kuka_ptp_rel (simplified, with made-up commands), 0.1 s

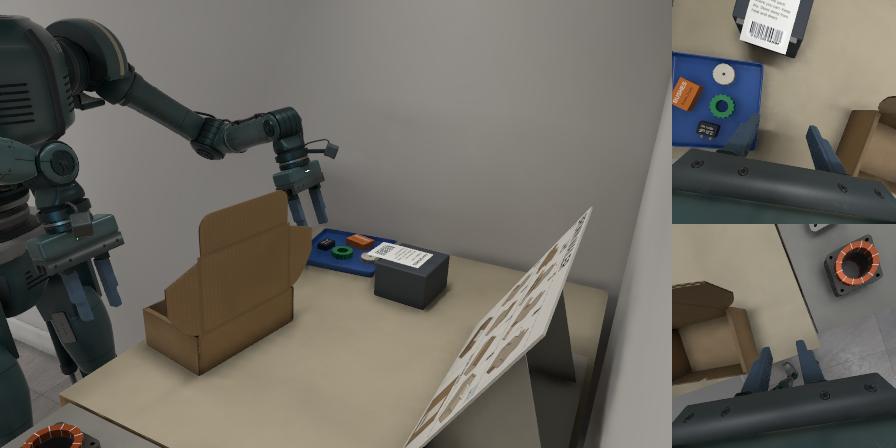R joints 100 58 -119 133 -116 69 -77, 376 -216 987, 26 -1 -96, -37 -93 -9, 34. L joints 42 36 -38 96 45 -89 23, 552 224 974, 35 -9 -93, -21 -98 1, 64. Torso joints 489. Base. Camera 896 -819 1408, -25 89 -37, 96 28 3

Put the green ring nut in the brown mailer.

R: PTP_REL {A1 -0.01, A2 -0.16, A3 0.03, A4 -0.08, A5 0.06, A6 0.04, A7 0.06}
L: PTP_REL {A1 0.41, A2 1.31, A3 1.06, A4 -2.52, A5 1.10, A6 0.34, A7 -1.93}
